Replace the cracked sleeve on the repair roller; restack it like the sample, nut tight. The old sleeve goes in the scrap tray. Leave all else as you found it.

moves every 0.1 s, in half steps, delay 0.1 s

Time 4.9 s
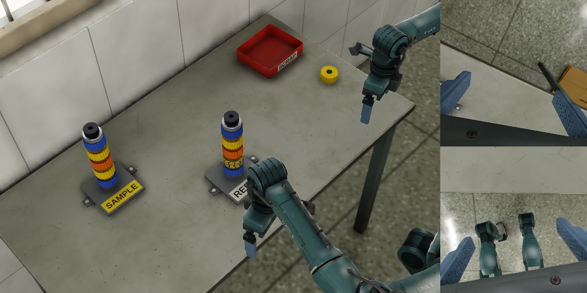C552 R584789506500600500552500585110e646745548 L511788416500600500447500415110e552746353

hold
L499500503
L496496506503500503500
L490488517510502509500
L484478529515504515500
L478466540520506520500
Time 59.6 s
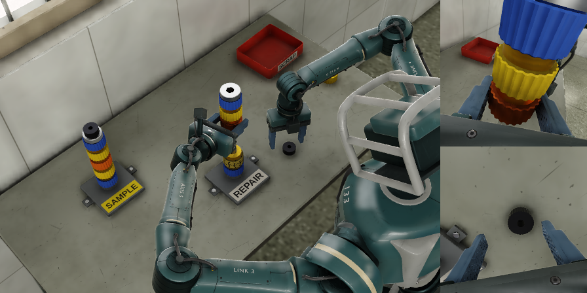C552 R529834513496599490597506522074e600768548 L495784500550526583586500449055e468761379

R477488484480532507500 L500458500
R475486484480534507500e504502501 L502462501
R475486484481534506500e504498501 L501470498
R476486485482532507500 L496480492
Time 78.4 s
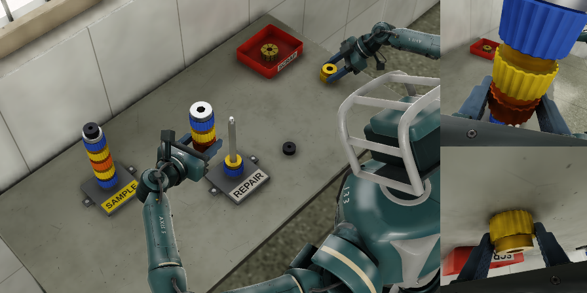C552 R565840587428570497505500400054e656782537 L479774474550526583586499448055e472762356

R499468502
R498456499
R496446492
R489440485500498500500
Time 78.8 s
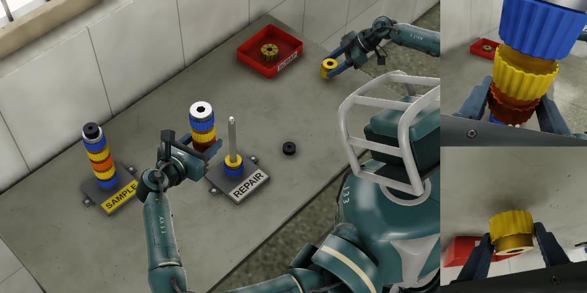C552 R565831587428570497505500400054e658782536 L479774474550526583586499448055e472762356

R478440469500496500500
R467444454499492502500
R456444438500490503500
R448446425502488501500
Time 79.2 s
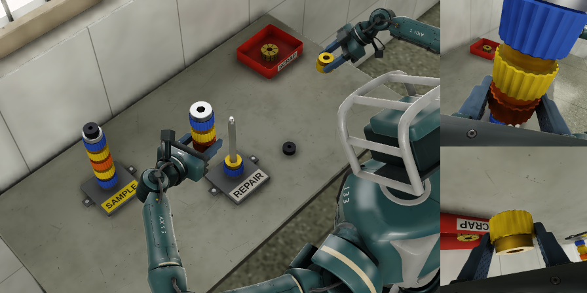C552 R559820579428570494509500400054e658781536 L479774474550526583586499448055e472762356

R443446419500488500500
R441448418499488502500
R442448416499486502500
R442448416499486502500
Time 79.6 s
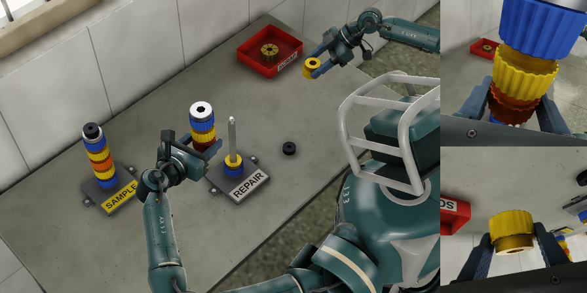C552 R545808559430570486519500402054e654780539 L479774474550526583586499448055e472762356

R441446415499486502500
R442448416500486500500e452480522
R444448417500488500500e449474522
R441446418499488502500
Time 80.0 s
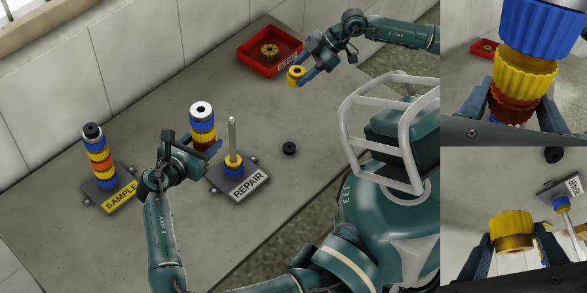C552 R532797540432570479529500404054e643776544 L479774474550526583586499448055e472762356

R442448416499486502500
R442448416499486502500
R442448416502488501500
R442446416502488501500e423458508
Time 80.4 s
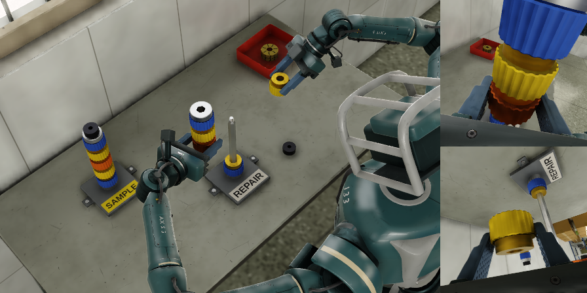C552 R521787524434570473537500407054e632772548 L479774474550526583586499448055e472762356

R444448420499488502500e422460502
R450452426499488502500e424462496
R457460437499490502500e436468493
R466468451499492502500
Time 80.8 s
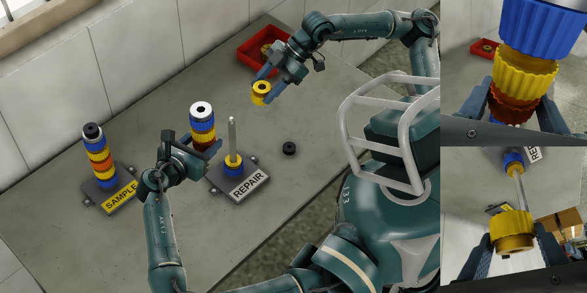C552 R508776505437570467546500411054e611761548 L479774474550526583586499448055e472762356

R481478469
R490486483
R498492493502498501500
hold
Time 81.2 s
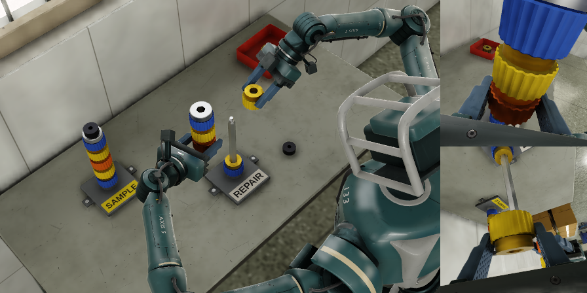C552 R505773501437570465548500413054e606759547 L479774474550526583586499448055e472762356

hold
R500498500499500502500
hold
R497498498
R490498493
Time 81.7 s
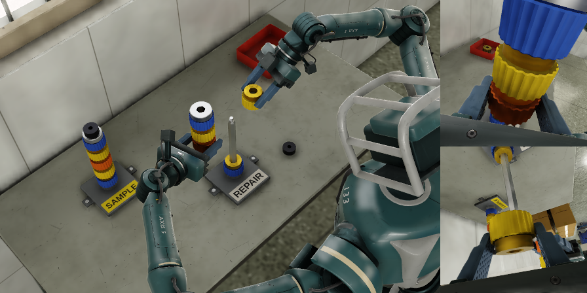C552 R505773501437569465549500413054e606759547 L479774474550526583586499448055e472762356

R477498484
R460498473
R454498471
R456502473
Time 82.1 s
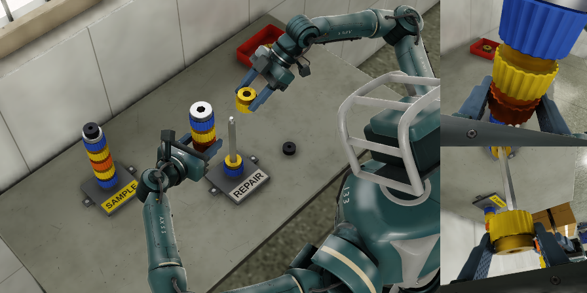C552 R498773497437570465549500413054e597757545 L479774474550526583586499448055e472762356

R467510481
R481520489
R493526492
R498530496
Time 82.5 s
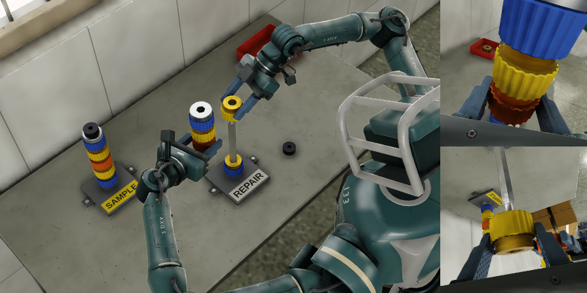C552 R492776493437569465549500413054e592758544 L479774474550526583586499448055e472762356

R501530498
R503532500e505506504
R503538500
R503542500
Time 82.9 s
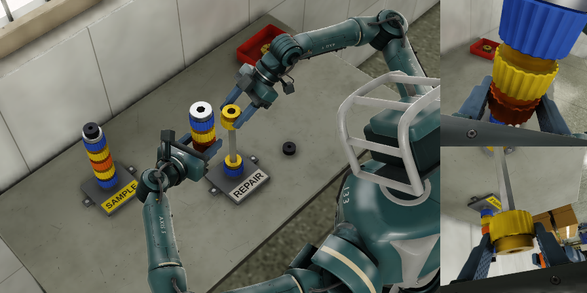C552 R492784493437569465549500413054e593760545 L479774474550526583586499448055e472762356

R503554500
R503564500
R503568500
R503570500
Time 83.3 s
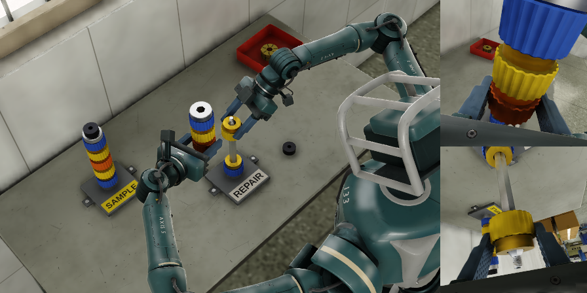C552 R491797493437569465548500413054e593766546 L479774474550526583586499448055e472762356

R503570500
R503570500e496524502
R502566501e494524501
R501556498e494524501
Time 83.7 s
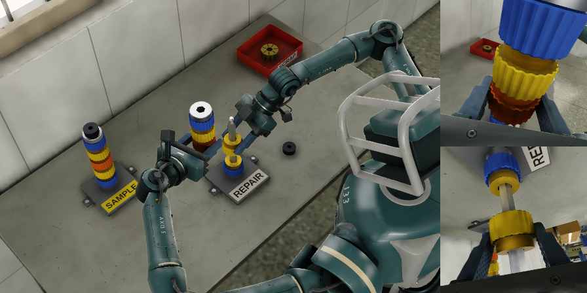C552 R491813493437569465548500413054e593772547 L479774474550526583586499448055e472762356

R501542498500500500500e499514502
R503528500
R502514501
hold
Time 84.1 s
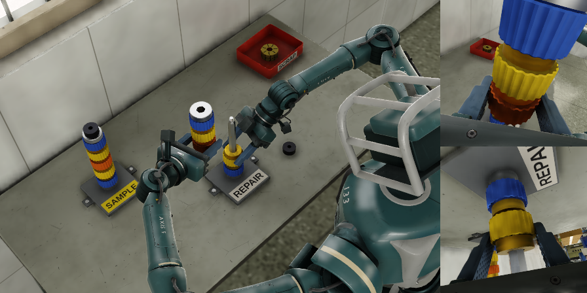C552 R491821493437569465548500413054e592775547 L479774474550526583586499448055e472762356

R501500498
hold
hold
R501500498500500500518
hold
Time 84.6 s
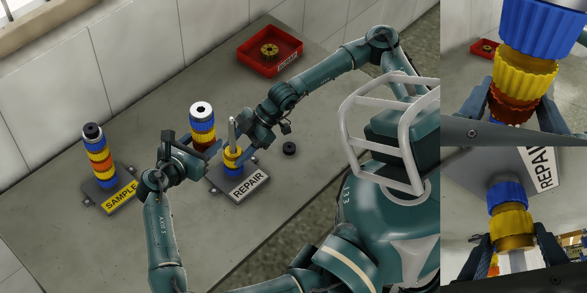C552 R491822493437570465548500412054e592775547 L479774474550526583586499448055e472762356

hold
R500500500
hold
hold
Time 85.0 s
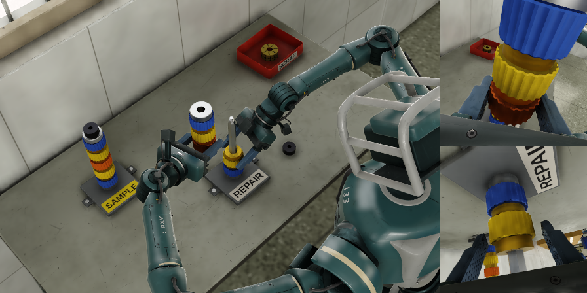C552 R491822493437570465548500413072e592775547 L479774474550526583586499448055e472762356

R503498502
R508498503
R525494513
R552490528500498500500
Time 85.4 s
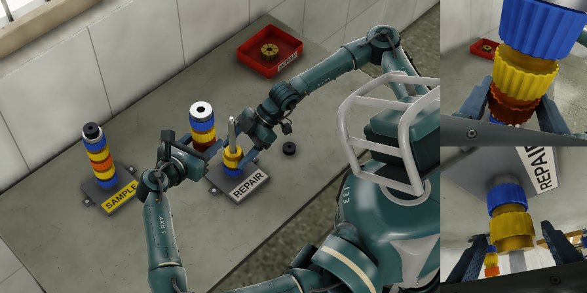C552 R494821494437570465548500413072e595775548 L479774474550526583586499448055e472762356

R562490533504492498500
R556496528510484497500
R542504521514476495500 L502496501
R532510514518472493500 L504498505
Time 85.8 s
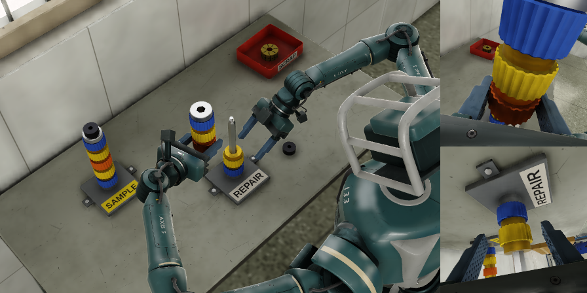C552 R504820500441572464556503417072e605775550 L479774474550526583586499448055e472762356

R527512510520468493500 L508498513
R526514512520466493500 L515498521
R526514512520468493500 L520500530
R526514512520468493500 L525502540
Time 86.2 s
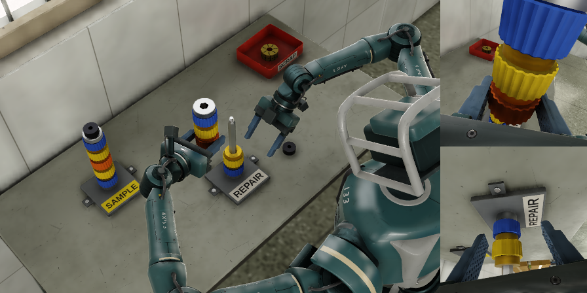C552 R511824503456582462576512436072e606776550 L482774479550526583586499448055e471761360

R525512510519466494500 L529502548
R526512512520466493500 L533502554
R526512512520468493500 L533502554e494486550
R525512513519468491500 L531500550
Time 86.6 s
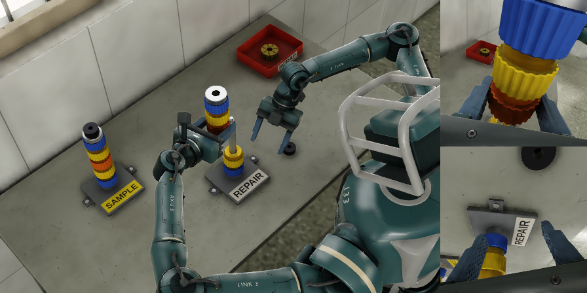C552 R517826505469589466590516460072e605775550 L489776491550526583586499448055e469759370

R525512513519468491500 L527500542
R525512513519468494500e494488498 L522502534
R525512513519468494500 L515498523
R525512513520466493500 L509496514
